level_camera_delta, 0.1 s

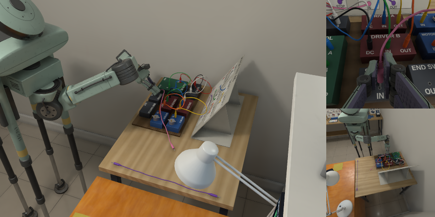R -37 975 1412, 70 62 -36, -44 -2 -90, 9. Base. Camera 1059, 0 61 79, 100 0 0

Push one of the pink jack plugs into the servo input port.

R496498502500500500491 B500500500
